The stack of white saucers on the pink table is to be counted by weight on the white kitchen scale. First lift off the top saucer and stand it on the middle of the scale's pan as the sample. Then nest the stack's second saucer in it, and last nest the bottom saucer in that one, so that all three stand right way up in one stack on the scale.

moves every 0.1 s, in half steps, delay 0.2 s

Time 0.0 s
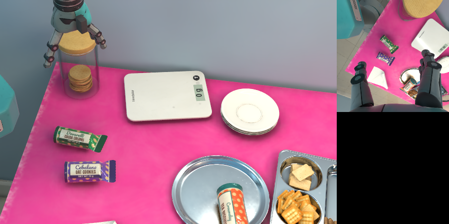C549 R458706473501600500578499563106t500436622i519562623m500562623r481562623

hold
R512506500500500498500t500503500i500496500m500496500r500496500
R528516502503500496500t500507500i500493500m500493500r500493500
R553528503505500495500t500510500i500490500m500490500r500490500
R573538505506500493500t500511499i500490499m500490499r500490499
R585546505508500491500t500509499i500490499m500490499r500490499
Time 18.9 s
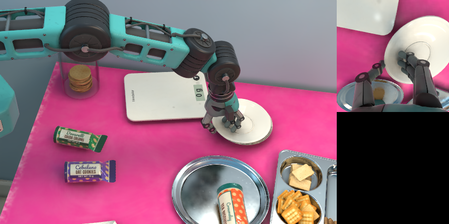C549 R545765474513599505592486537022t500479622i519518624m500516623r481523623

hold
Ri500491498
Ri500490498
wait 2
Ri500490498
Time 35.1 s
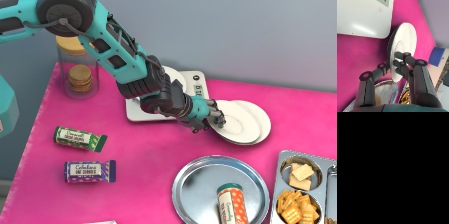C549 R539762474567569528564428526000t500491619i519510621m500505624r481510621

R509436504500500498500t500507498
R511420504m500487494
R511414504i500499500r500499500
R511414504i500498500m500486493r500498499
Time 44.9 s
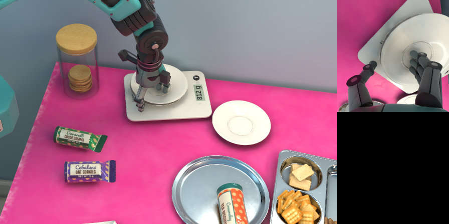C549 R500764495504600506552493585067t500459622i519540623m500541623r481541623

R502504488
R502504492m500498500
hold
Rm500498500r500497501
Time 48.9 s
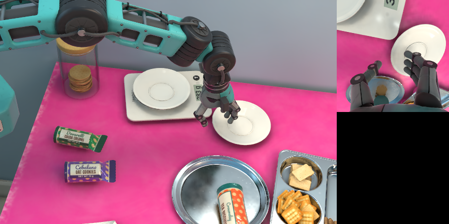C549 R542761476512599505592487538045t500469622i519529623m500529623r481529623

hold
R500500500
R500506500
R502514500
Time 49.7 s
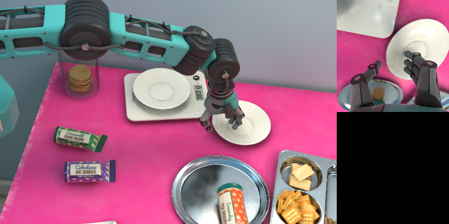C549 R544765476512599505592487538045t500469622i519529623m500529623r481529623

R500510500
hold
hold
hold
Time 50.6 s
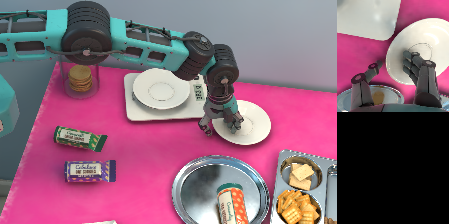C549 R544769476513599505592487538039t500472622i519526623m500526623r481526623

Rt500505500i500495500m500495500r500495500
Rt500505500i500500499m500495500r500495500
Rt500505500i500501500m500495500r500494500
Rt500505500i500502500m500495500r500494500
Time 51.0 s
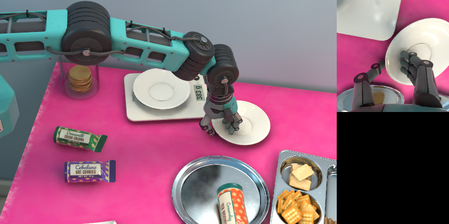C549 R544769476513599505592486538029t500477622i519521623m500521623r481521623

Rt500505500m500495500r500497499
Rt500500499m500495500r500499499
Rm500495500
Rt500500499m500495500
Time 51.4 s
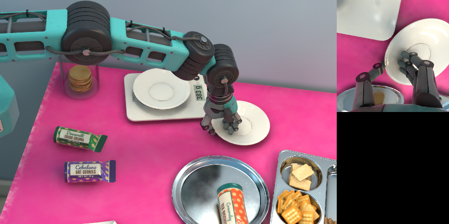C549 R544769476513599505592486538020t500480622i519523623m500515623r481520624

Rm500494500
Rt500501500m500494500
Rt500501500m500493499
Rm500492499
Rt500501500m500492499
Rm500492499
Rm500491498
Rt500504499i500499500m500495498r500499500
Rt500510497i500496499m500492497r500496499
Rt500515495i500493499m500490496r500494499
Rt500516494m500489495r500494498
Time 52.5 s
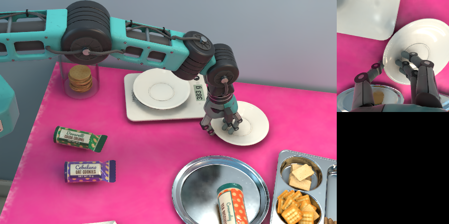C549 R545769476513599505591486538020t500477622i519523623m500511625r481519623

Ri500495499
Rt500515495
Rr500495499
Rm500488496
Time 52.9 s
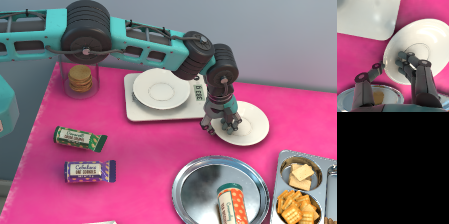C549 R545769476513599505591486538018t500479622i519517622m500511624r481517622

hold
R498500500503500496500
R496494497508500483500
R493488496512500474500
R491486496512500470500m500485494r500496499
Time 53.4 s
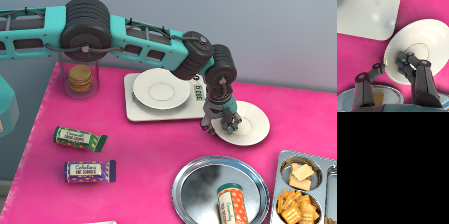C549 R545768476517598507591482538016t500480621i519516622m500512624r481516622

R491486496512500470500i500498499m500483493r500495499
R490486498513500468500t500506498m500483493
R490490498515500468500t500505499i500498500m500487495
R493490496515500468500i500498500m500489496
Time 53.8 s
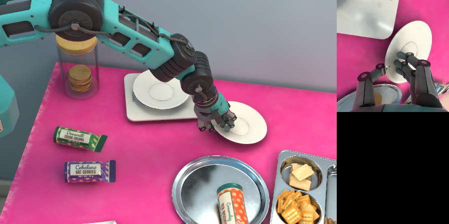C549 R543766475538591515584459535004t500488619i519515621m500507623r481511621

R495490497513500468500t500506498r500499500
R492490498513500468500t500507498i500498500r500498500
R493492496515500468500t500507498i500498500
R495492497515500468500m500491496
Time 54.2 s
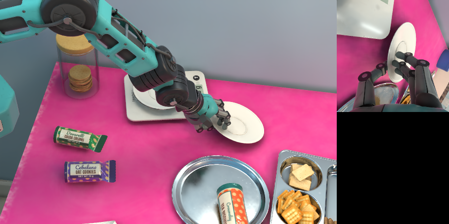C549 R542763475558578524572437530000t500489619i519513621m500503623r481509621

R496486497511500476500t500506498i500498500m500489496r500499500
R500470500505500487500t500506498r500498500
R505448503m500488495
R509424504t500507498i500498500
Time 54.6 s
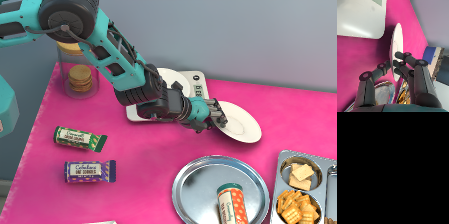C549 R541760474572563530558422524000t500491619i519511621m500503624r481507621

R511410504m500488494r500498500
R511406504m500487494
R509414504i500498499m500486493r500496499
R507430504r500496498
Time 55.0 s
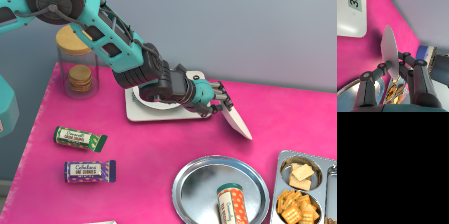C549 R543744475572562530557422524000t500491619i519510622m500503624r481507622

R505454503
R504478503
hold
hold
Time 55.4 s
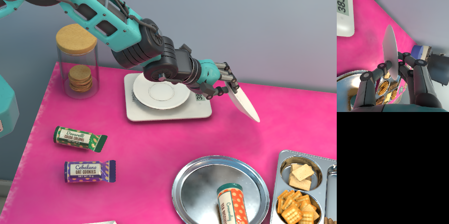C549 R544732476572562530557422524000t500491620i519510621m500503624r481506621

hold
R487498505500494498500
R472498517500488498500
R455498528500480500500
R442498535502472500500
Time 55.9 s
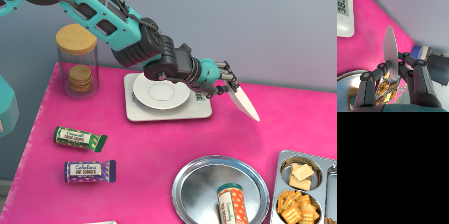C549 R544732476572562531557422525000t500491620i519510621m500503624r481506621

R430498541502468500500t500505499i500497499m500485492
R425498546500464500500
R425500548500464500500
R428502544502464500500
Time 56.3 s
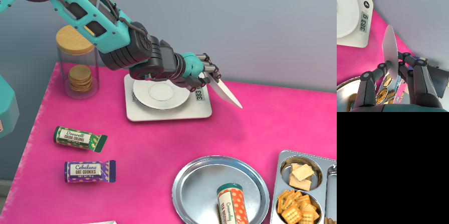C549 R532731484565562544551421535000t500491620i519510621m500503624r481506621

R432508543502466500500
R439514538500470500500
R444524533500472500500
R450530524500476500500
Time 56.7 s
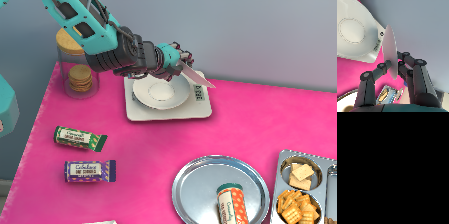C549 R516732494552562559541422547000t500491620i519509621m500503624r481506621

R460538506498484502500
R470540488495492505500
R478542477493498507500
R484544476491500506500
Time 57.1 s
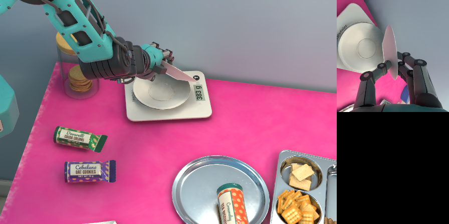C549 R505739499541563566533422554000t500491620i519509621m500502624r481506621

R488544481489500506500t500508497i500499500m500485492
R491542484488500508500
R494536491490500508500
R497530493491500506500
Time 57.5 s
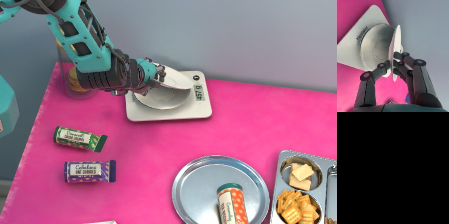C549 R501748494538569562536428559000t500490621i519507621m500502624r481504620

R497526495491500504500
R497522495493500503500
hold
R500504500498500502500
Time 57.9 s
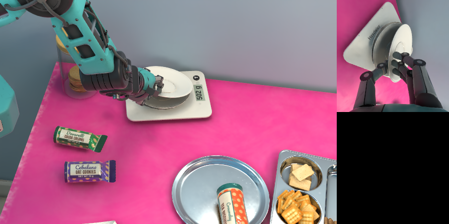C549 R500755492535575557539433564000t500489621i519507621m500502624r481504620

Rt500511496r500500501
hold
Rt500510496m500486493
Rt500508497m500490495r500499500
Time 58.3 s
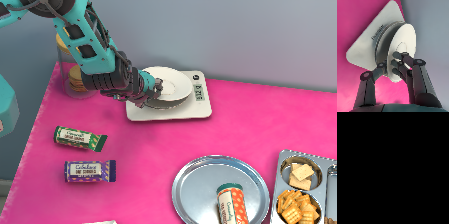C549 R500757492534576556539435565000t500488622i519507621m500502624r481504620

R500498500t500503499m500496499
R500496500t500499500m500501500r500500499
Ri500501500r500501500
R498496498t500499499i500502500m500501499r500502500
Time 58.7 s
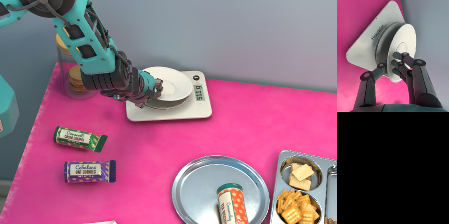C549 R500756492534576556539435565000t500488622i519507621m500502624r481504621

R497496495
R495496493t500498499i500504500m500503499r500504500
R494496491t500494499i500508501m500508500r500508501
R492496488t500490500i500512502m500514500r500513502
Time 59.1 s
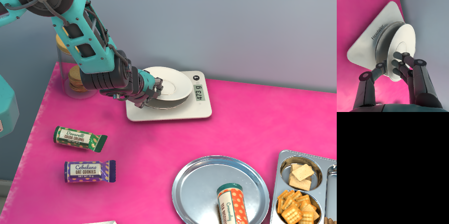C549 R500756492534576555539435565003t500486622i519508621m500503624r481505621

R493494486t500486499i500515502m500517500r500515502
R491494484t500483498i500515501m500518499r500516501
R490490481t500487499i500512501m500514500r500513501
R490488481t500495500m500509500
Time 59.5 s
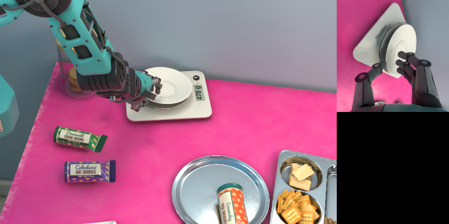C549 R498755489534576556539435565023t500477622i519519622m500515624r481516622

R491480484493500505500t500501501i500503500
R491472486483500511500t500503501i500499500
R491454486476500516500
R489434483472500517500t500502500
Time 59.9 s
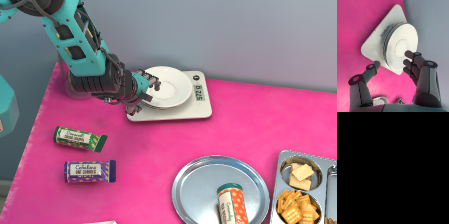C549 R496752485533577554540437566046t500467621i519530623m500528623r481528623

R491416486472500517500
R494406489474500515500
R497420493481500512500
R497442495486500509500
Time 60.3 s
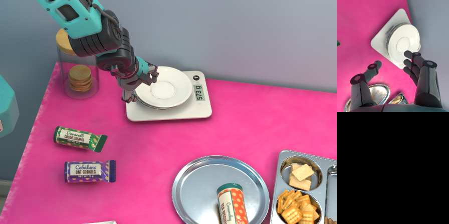C549 R494739482524589539546455576044t500469622i519529623m500529623r481529623

R498472498
hold
hold
hold
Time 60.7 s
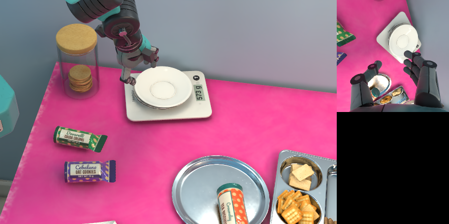C549 R493726481518594529549466580044t500470622i519529623m500529623r481529623

hold
hold
hold
hold
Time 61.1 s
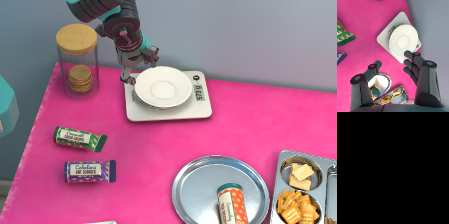C549 R493726481517594529549466580044t500470622i519529623m500529623r481529623

hold
hold
hold
hold
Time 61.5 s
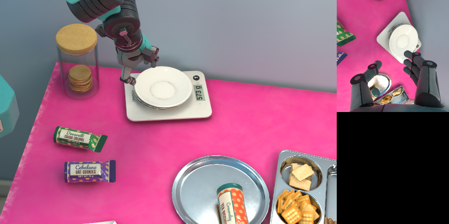C549 R493726481517594529549466580044t500470622i519529623m500529623r481529623

done
